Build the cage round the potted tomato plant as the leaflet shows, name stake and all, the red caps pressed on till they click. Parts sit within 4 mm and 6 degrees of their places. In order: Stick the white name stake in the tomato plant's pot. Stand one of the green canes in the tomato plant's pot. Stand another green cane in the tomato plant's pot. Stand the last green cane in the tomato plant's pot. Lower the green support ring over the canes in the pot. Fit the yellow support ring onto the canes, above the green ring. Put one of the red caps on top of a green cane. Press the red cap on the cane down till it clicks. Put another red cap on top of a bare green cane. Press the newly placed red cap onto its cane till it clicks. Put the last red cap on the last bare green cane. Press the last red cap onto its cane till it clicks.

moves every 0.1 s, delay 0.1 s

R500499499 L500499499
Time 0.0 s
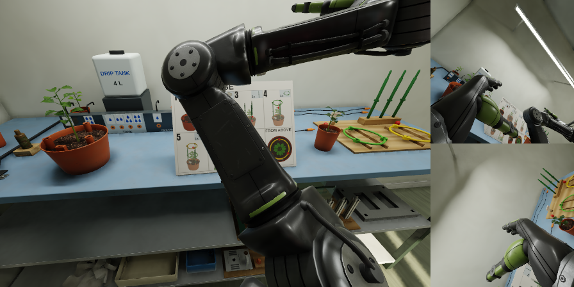C532 R555489372441492580580510559096t515488623i521606624m504606625r487607622l472604602e493515327 L417515271584493553553534422096t515512623i521394624m504394625r487393622l472396602e401601209 E449531

R500497499 L500498499
R500494499e500495500 L500494499e500495500
R500489499e500489500 L501489499e500490500
R500484498e500484500 L501484499e501485500
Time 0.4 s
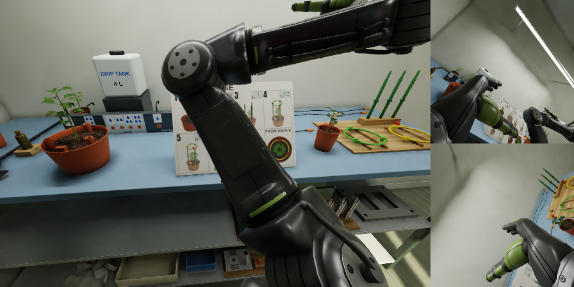C532 R555489372441492580580510559096t515488623i521606624m504606625r487607622l472604602e493515327 L416515272584493553553534422096t515512623i521394624m504394625r487393622l472396602e401602209 E449531

R500479498e500481500 L500480499e500481500
R501475499e501478500 L500476499e498477501
R501475499e501478499 L500474498e498476501
R501476499e500478499 L500476499e499477501
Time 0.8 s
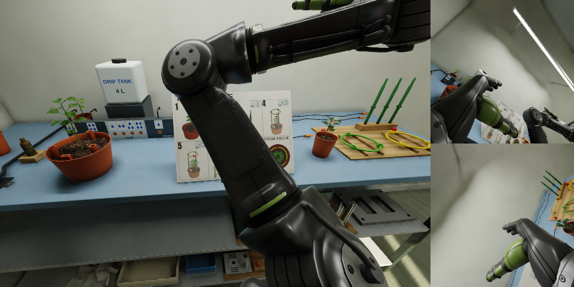C532 R555488372441492580580510559096t515488623i521606624m504606625r487607622l472604602e493515327 L417514272584493553552534422096t515512623i521394624m504394625r487393622l472396602e400601209 E449531

R500477499e500479500 L500478499e500479500
R500478498e500480500 L501479499e500480499
R500480498e500481500 L501480498e500481499
R500479498e500481500 L500479498e500480500
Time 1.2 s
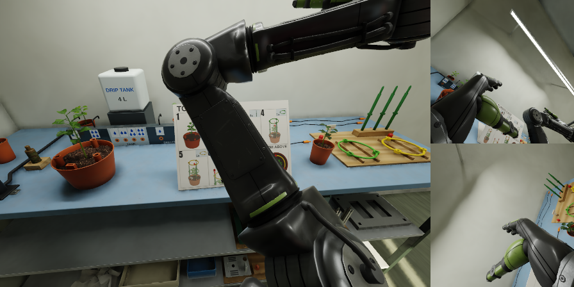C532 R555487372441492580580510559096t515488623i521606624m504606625r487607622l472604602e493515327 L417513272584493553552534422096t515512623i521394624m504394625r487393622l472396602e400601209 E449531

R500479499e500480500 L500479499e501480500
R501479499e500479500 L501479499e501480500
R501480499e500479500 L501480499e501481500
R501478498e500479500 L501478498e500480500
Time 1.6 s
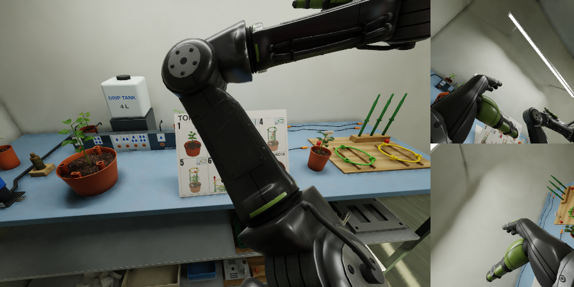C532 R555487372441492580580510559096t515488623i521606624m504606625r487607622l472604602e493515327 L417513272584493553552534422096t515512623i521394624m504394625r487393622l472396602e400601209 E449531

R500477498e500479500 L500477498e500479500
R500477498e500479500 L500477498e500478500
R501478498e500479500 L501478499e500479500
R501479498e500479500 L501479499e500480500
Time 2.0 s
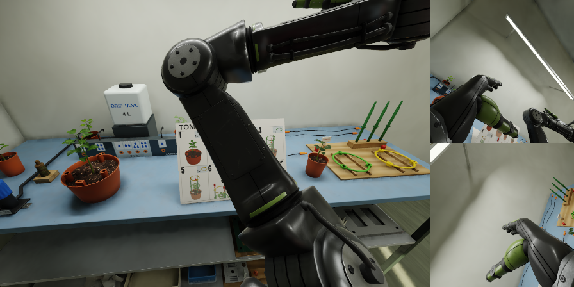C532 R555487372441492580580510559096t515488623i521606624m504606625r487607622l472604602e493515327 L417513271584493553552534422096t515512623i521394624m504394625r487393622l472396602e400601209 E449531

R501479499e500480500 L501480498e501481499
R501479499e500480500 L501479498e501480500
R501478498e500480500 L500478498e500479500
R501478498e500480500 L500478499e500480500
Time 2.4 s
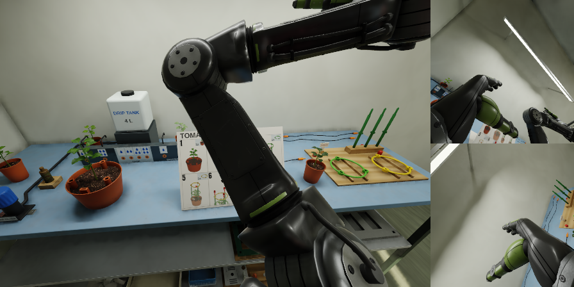C532 R555487372441492580580510559096t515488623i521606624m504606625r487607622l472604602e493515327 L417513271584493553552534422096t515512623i521394624m504394625r487393622l472396602e400601209 E449531

R500479498e499480500 L501479499e500480500
R500481498e499481501 L501482498e502482499
R500486499e498483501 L501486498e504486498
R501491499e499490501 L500491499e503492499
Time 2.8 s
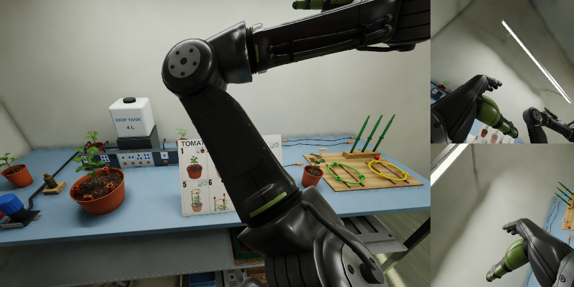C532 R555488372441492580580510559096t515488623i521606624m504606625r487607622l472604602e493515327 L417514271584493554553534422096t515512623i521394624m504394625r487393622l472396602e401601209 E449531

hold
hold
L501498498
hold
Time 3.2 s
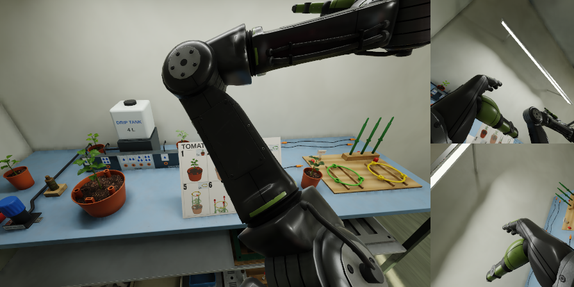C532 R555489372441492580580510559096t515488623i521606624m504606625r487607622l472604602e493515327 L417515271584493553552534422096t515512623i521394624m504394625r487393622l472396602e401601208 E449531

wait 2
Rr500498500
Ri501500500m501500500r500475500l501490505
Ri502500500m502500500r501445484l504460505
Ri502500500r502442458l507438483
Rr502463448l506449456
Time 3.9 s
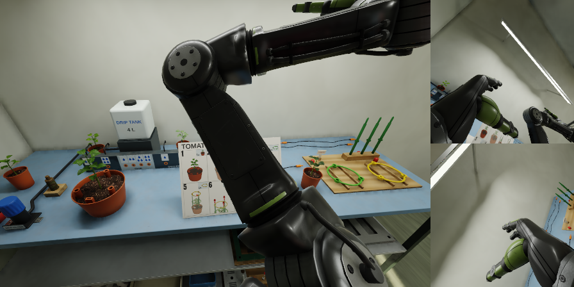C532 R555489372441492580580510559096t515488623i522605624m505606625r488577620l473589609e493515327 L417515271584493553553534422096t515512623i521394624m504394625r487393622l472396602e401601208 E449531

Rr501489463l503477457
Rl500498475
Rr501500495l500501494
R500500498t500506501i500491501m500493500l500501496
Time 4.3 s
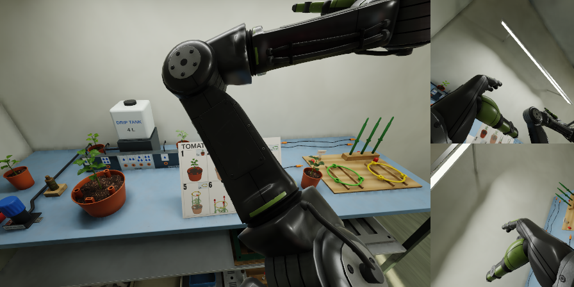C532 R555489372441492580580510559096t515488623i523606624m506606625r489540567l479538564e493515327 L417515271584493553553534422096t515512623i521394624m504394625r487393622l472396602e401601208 E449531

R499503500500499498500t500512501i500485501m500488500
R497508503500498496500t500514501i501486500m500488500
R494516507500497494500t500513500i501489500m500488500
R491523510501496491500t500513500i500488500m500488500
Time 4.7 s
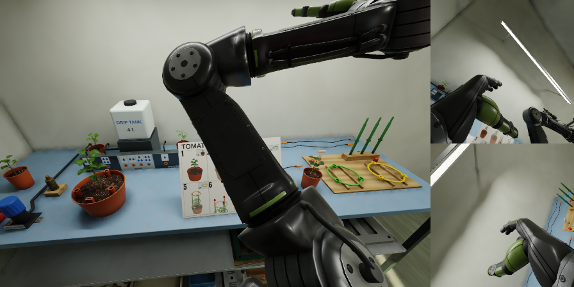C532 R554491373440494579579508561079t515499624i523591625m506595625r490540566l478539560e493516328 L417515271584493553553534422096t515512623i521394624m504394625r487393622l472396602e401601208 E449531

R489527512501495489500t500513500i500487500m500488500
R488529513500495489500t500512500i500490500m500488500
R488530513500495489500t500504500m501495500
R488530513501494488500t500502500m501495500
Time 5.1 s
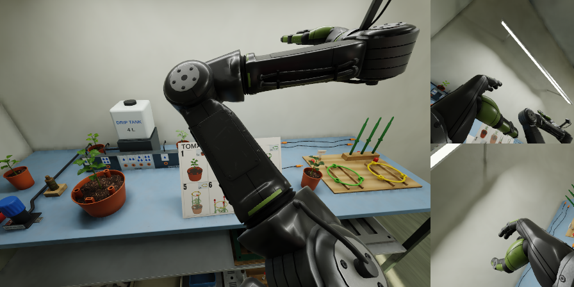C532 R549503378434503575575496566049t515515624i524577625m506580625r490540566l478539560e491523332 L417515271584493554553534422096t515512623i521394624m504394625r487393622l472396602e401601208 E449531

R488529513501494488500t500503500i500499500m500496500
R488529514500494489500t500502500i500498500m500498500
R487530513500494489500t500508499i499495499m500496499r500500498l501500498
R487529513500495489500t500503500i500498500m500498500r499500500l501500500
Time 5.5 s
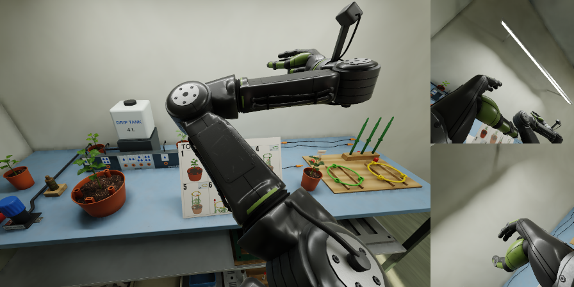C532 R544517384429514569567483572041t515518624i524574625m506575625r490540566l478539560e490533336 L417515271584493553553534422096t515512623i521394624m504394625r487393622l472396602e401601208 E449531

R489525511500496490500t499500500i500502500m500499500
R491520508500496491500t500497500m500501500r500500501l500500501
R495512505500497494500t500498500m500501500
R498505502
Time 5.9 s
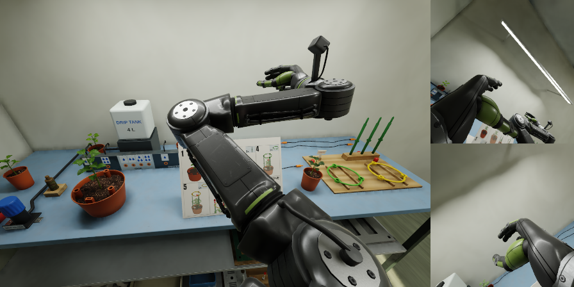C532 R539529389427525564558473577038t515520624i524574625m506573625r490540566l479539560e489542337 L417515271584493554553534422096t515512623i521394624m504394625r487393622l472396602e401601208 E449531

R499501499
hold
hold
hold
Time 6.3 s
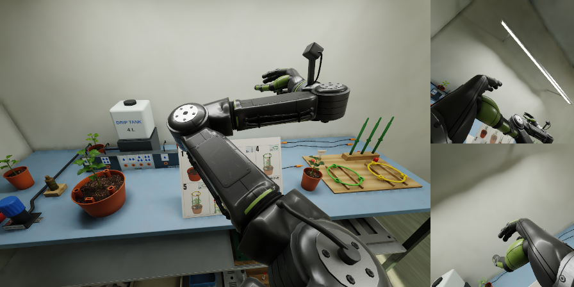C532 R538531390427526563557472577040t515519624i524574625m506574625r490540566l479539560e488543338 L417515271584493553552534422096t515512623i521394624m504394625r487393622l472396602e401601208 E449531

hold
R501498498
R501497497
hold
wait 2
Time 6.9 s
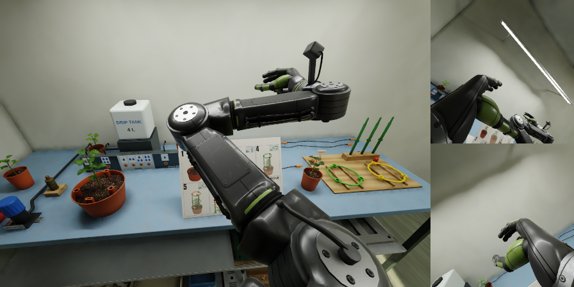C532 R538530390427526563557472577040t515519624i524574625m506574625r490540566l479539560e488543338 L417515271584493553553534422096t515512623i521394624m504394625r487393622l472396602e401601208 E449531

B499498498
B498491491
B496481482
R505500501500500500500 B493470472
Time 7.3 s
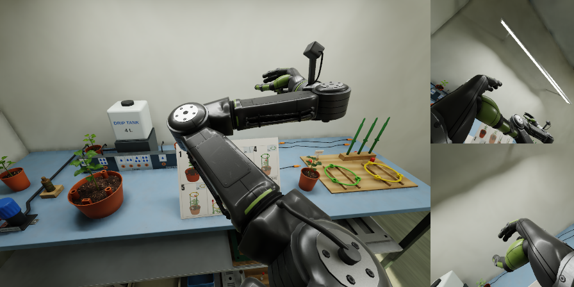C531 R538530390427526563557471577040t515519624i524574625m506574625r490540566l479539560e488543338 L417515271584492553553534422096t515512623i521394624m504394625r487393622l472396602e402601208 E449531

R507502504 B490461464
B488454456
B486449451
B485446448
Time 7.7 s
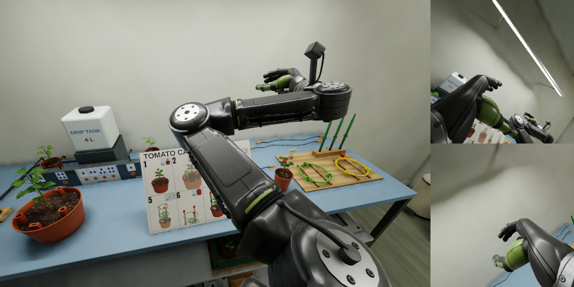C532 R539530390427526563557472577040t515519624i524574625m506574625r490540566l479539560e485543336 L418515271584493553552534422096t515512623i521394624m504394625r487393622l472396602e400601204 E449531

B484443446
B484443446
B485445447
B486449451
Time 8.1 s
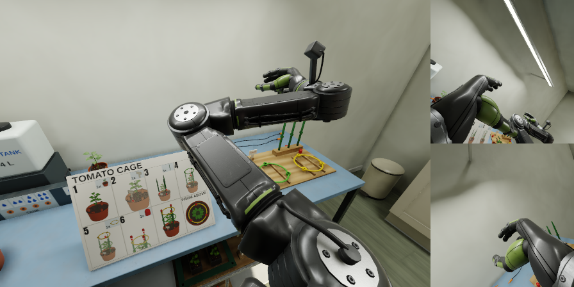C532 R538530390427526563557472577040t515519624i524574625m506574625r490540566l479539560e484543335 L417515271584493553552534422096t515512623i521394624m504394625r487393622l472396602e399601204 E449531

B488454456
B490461462
B492469470
B494479479
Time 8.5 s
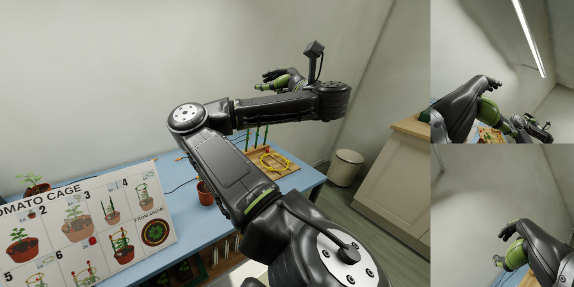C532 R537530389427526563557472577040t515519624i524574625m506574625r490540566l479539560e484543335 L416515271584493553552534422096t515512623i521394624m504394625r487393622l472396602e399601204 E449531

B497489489
hold
hold
hold
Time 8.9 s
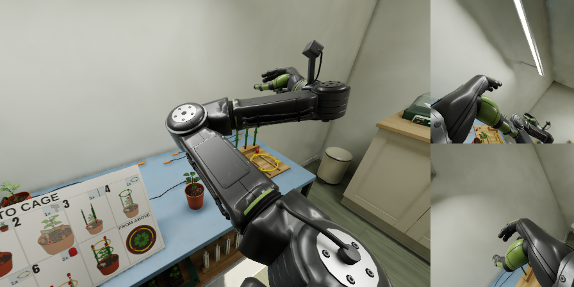C532 R537530389427526563557472577040t515519624i524574625m506574625r490540566l479539560e487543337 L416515271584493553553534422096t515512623i521394624m504394625r487393622l472396602e400601207 E449531

hold
hold
hold
hold
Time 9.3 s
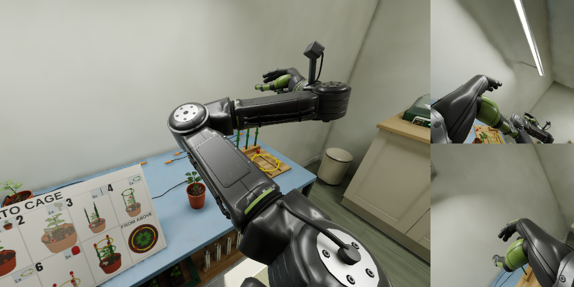C532 R538530390427526563557472577040t515519624i524574625m506574625r490540566l479539560e488543338 L417515271584493553552534422096t515512623i521394624m504394625r487393622l472396602e401601208 E449531

hold
hold
R498503500500499498500
R496510504500498496500
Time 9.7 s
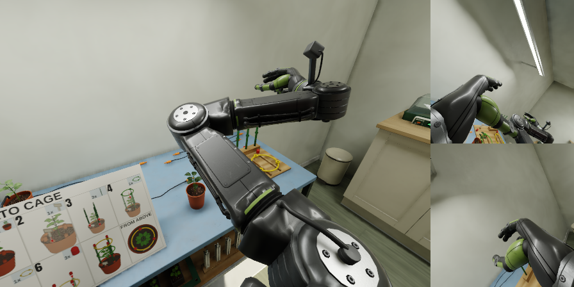C532 R538530390427526563557471577040t515519624i524574625m506574625r490540566l479539560e488543338 L417515271584493553553534422096t515512623i521394624m504394625r487393622l472396602e401601208 E449531

R493519509500497493500
R489527513501495490500
R486532515501494487500
R484535516501493486500
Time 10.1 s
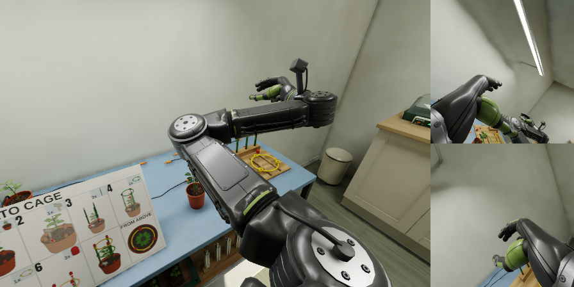C532 R534540395427535559548464580040t515519624i524574625m506574625r490540566l479539560e487550338 L417515271584493553553534422096t515512623i521394624m504394625r487393622l472396602e401601208 E449531

R484536517500493486500
R484536517500494487500e496527496
R484535516501494486500e496526495
R484535516501493486500
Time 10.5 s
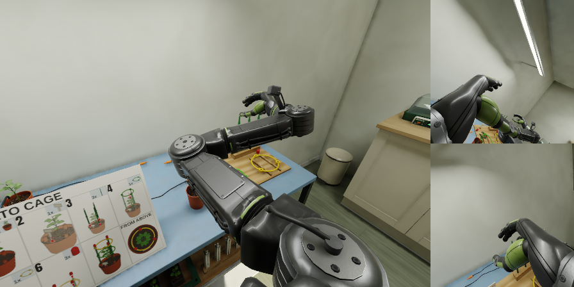C532 R527557402430550552531456584040t515519624i524574625m506574625r490540566l479539560e486563338 L417515271584493554553534422096t515512623i521394624m504394625r487393622l472396602e401601208 E449531

R484536517501493486500
R484535517501494486500
R484535516500494486500
R483535516500494486500e499523492
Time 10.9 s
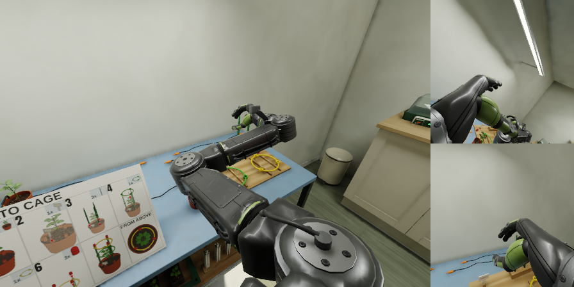C532 R520574410438564546512450586040t515519624i524574625m506574625r490540566l479539560e486575336 L417515271584493553552534422096t515512623i521394624m504394625r487393622l472396602e401601208 E449531

R483536516501493487500e501521493
R483536516501493487500e502521493
R484536517501494486500 L501499498
R483535517501494486500
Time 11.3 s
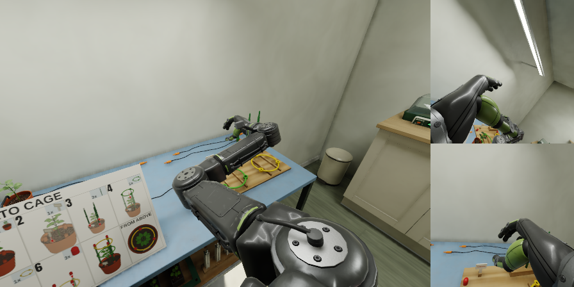C532 R513590417447575540492449586040t515519624i524574625m506574625r490540566l479539560e487584333 L417515271584493554553534422096t515512623i521394624m504394625r487393622l472396602e401601208 E449531

R483535516501494486500
R483535516501494486500
R483536516501493486500e507513497
R483536516501493486500
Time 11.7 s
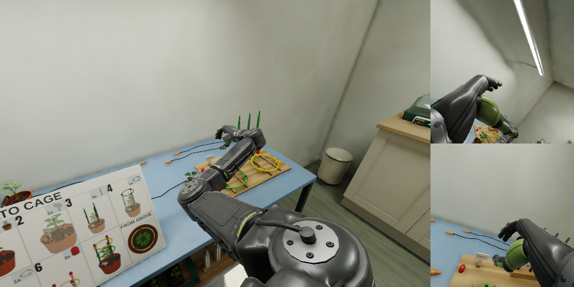C532 R506607425461585536473452583040t515519624i524574625m506574625r490540566l479539560e490593331 L417515271584493553553534422096t515512623i521394624m504394625r487393622l472396602e401601208 E449531

R483535516501494487500
R484534515501494487500
R487527512501495489500
R491520509500497492500
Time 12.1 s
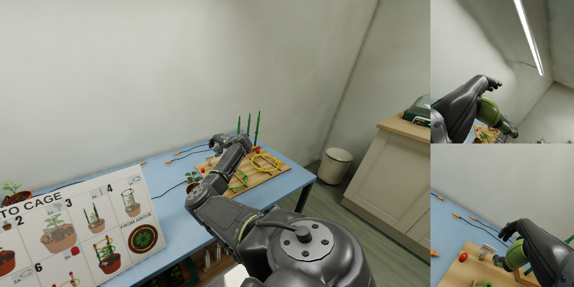C532 R499623432475591533456458580040t515519624i524574625m506574625r490540566l479539560e494598330 L417515271584493554553534422096t515512623i521394624m504394625r487393622l472396602e401601208 E449531

R494510505500498495500
R498503501
hold
hold
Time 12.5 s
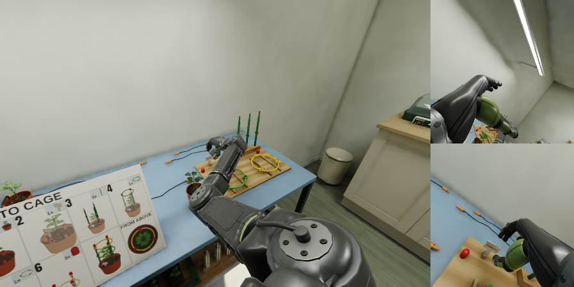C532 R497628434479592533451461578040t515519624i524574625m506574625r490540566l479539560e497599331 L417515271584493553552534422096t515512623i521394624m504394625r487393622l472396602e401601208 E449531

hold
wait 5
R499503499
R498509500
R497515501
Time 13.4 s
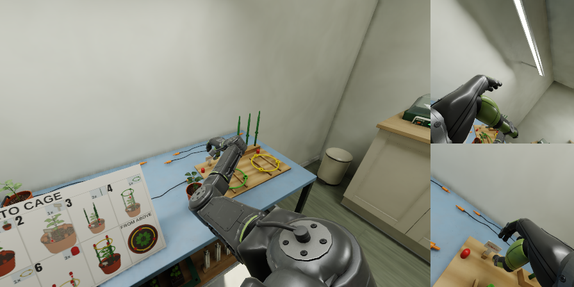C532 R497629435479592533451461578040t515519624i524574625m506574625r490540566l479539560e497599331 L417515271584493553552534422096t515512623i521394624m504394625r487393622l472396602e401601208 E449531

R497517502500501499500e502501501
R497516503
R496513503500500500500
R498509502
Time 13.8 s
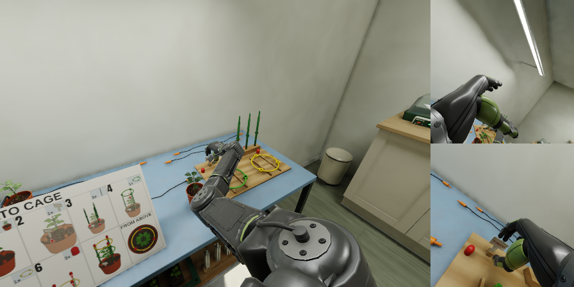C532 R495637436480592533451462579040t515519624i524574625m506574625r490540566l479539560e498600331 L417515271584493553553534422096t515512623i521394624m504394625r487393622l472396602e401601208 E449531

R499504501
hold
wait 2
Rt501508501i498497501m498496501
Rt501511500
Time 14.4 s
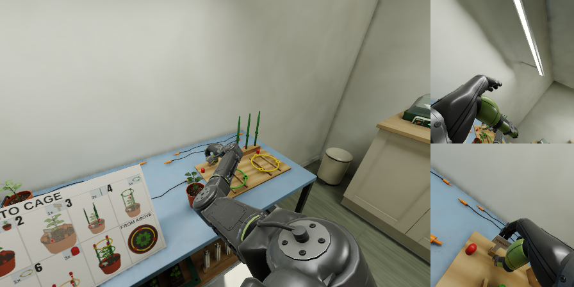C532 R495639437480592533451462579040t515519624i524574625m506574625r490540566l479539560e500601332 L417515271584493553552534422096t515512623i521394624m504394625r487393622l472396602e401601208 E449531

Rt501512499i498496500m498495500
Rt501513498i499494499m499495499
Rt501512498
Rt502511498
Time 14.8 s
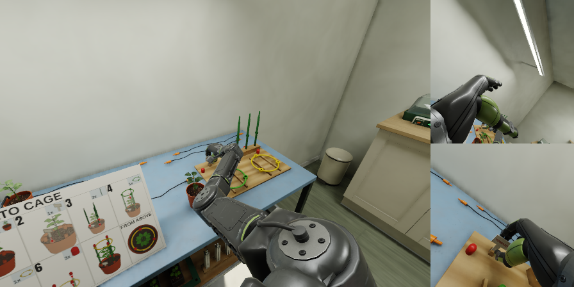C532 R495639437480592533451462579021t516533624i521570626m504568626r490540566l479539560e500601332 L417515271584493553552534422096t515512623i521394624m504394625r487393622l472396602e401601208 E449531

Rt502511497
Rt502511497i500499500
Rt502509497
hold
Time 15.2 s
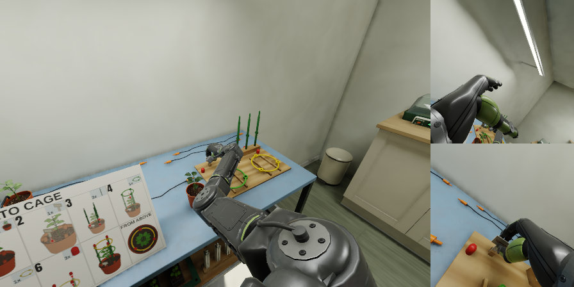C532 R495639437480592533451462579004t518547621i521566625m504566625r490540566l479539560e500601332 L417515271584493553552534422096t515512623i521394624m504394625r487393622l472396602e401601208 E449531

hold
R500495498t500503499
R500491498t499505499
R499484498t498506499i500498500
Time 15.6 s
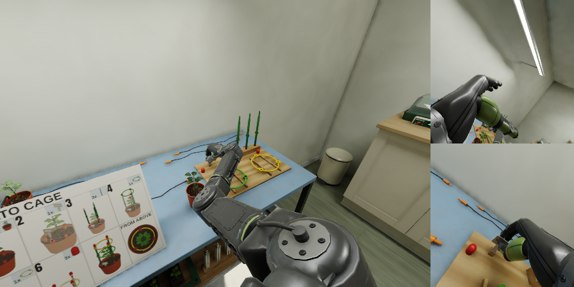C532 R495639437480592533451462579000t519551619i521566625m504566625r490540566l479539560e499601331 L417515271584493553552534422096t515512623i521394624m504394625r487393622l472396602e401601208 E449531

R497477496i499497500
R493471492t498504498m500499500
R487469487t498503498i499495499m500498500
R480468481t498501498i500494499m501497500e473491488
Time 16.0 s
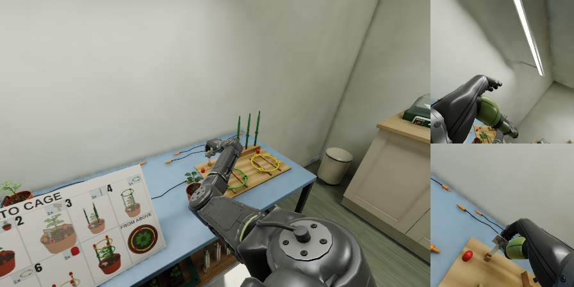C532 R493630435480592533452462579000t518554620i520567626m504567625r490540566l479539560e496599331 L417515271584493553552534422096t515512623i521394624m504394625r487393622l472396602e401601208 E449531

R475468476t498499498i501494498m501496500
R471469473
R470470472
R469471472
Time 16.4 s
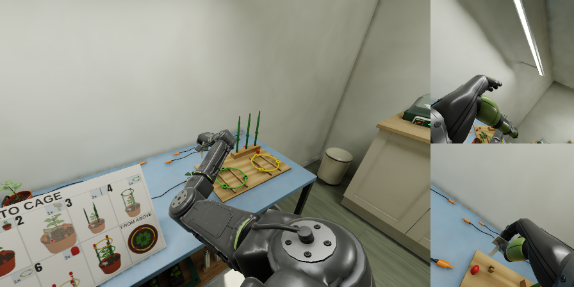C532 R483617426480592533452462579000t516551619i521564625m505565626r490540566l479539560e484596323 L417515271584493553552534422096t515512623i521394624m504394625r487393622l472396602e401601208 E449531

R469473471e486507478
R469475471e496517480
R469477472e502520483
R469476472e503517486
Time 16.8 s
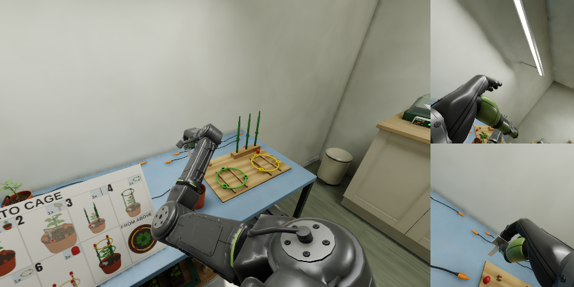C532 R470606414480592533452462579000t516550619i521563625m505564626r490540566l479539560e477598314 L417515271584493553552534422096t515512623i521394624m504394625r487393622l472396602e402601208 E449531

R469476471e505515489
R468475470e506513493
R468474469e506510497
R469474469e506507501
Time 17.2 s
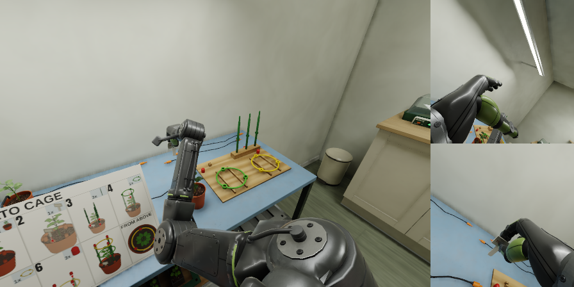C532 R456595402480592533452461579000t516550619i521563625m505564626r490540566l479539560e479605309 L417515271584493553552534422096t515512623i521394624m504394625r487393622l472396602e402601208 E449531

R469473469500499501500e507503505
R470473470e507499509
R472473471e506495513
R473472471e504491517
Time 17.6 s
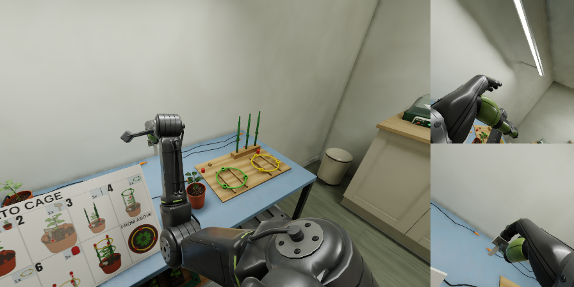C532 R442584389480592534452461578000t516550619i521563625m505564626r490540566l479539560e482607310 L417515271584493553553534422096t515512623i521394624m504394625r487393622l472396602e402601208 E449531

R472471470e502486519
R472470470e500481520
R474470470e498477519
R479474475e498477518
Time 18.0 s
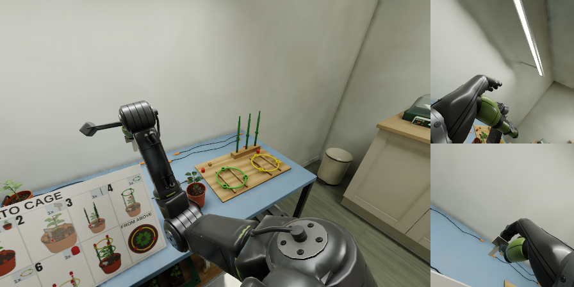C532 R430572376480592534452461578000t516550619i521563625m505564626r490540566l479539560e483601318 L417515271584493553553534422096t515512623i521394624m504394625r487393622l472396602e402601208 E449531

R484479481e499479515
R491488489e501486511
R497494495e502493507
hold
